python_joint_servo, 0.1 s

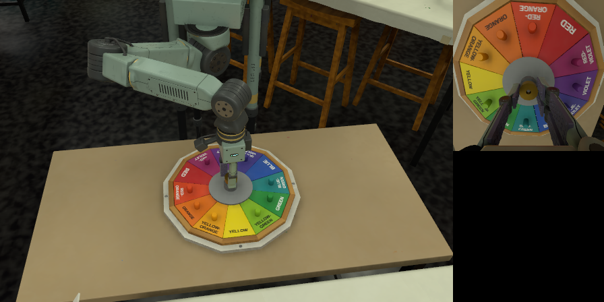R joints 43 111 -79 112 -67 92 143, 641 128 69, 0 0 -100, -95 -31 0, 31. Torso joints 588. Base. Camera 1287 205 830, -69 -9 -72, -14 99 0
arm.servo_j([0.749, 1.929, -1.377, 1.955, -1.171, 1.605, 2.500])
arm.gripper.move(0.031)
torso.move(0.588)
base.move(0.000, 0.000, 0.000)

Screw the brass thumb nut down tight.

arm.servo_j([0.754, 1.939, -1.383, 1.958, -1.159, 1.586, 2.575])
arm.gripper.move(0.041)
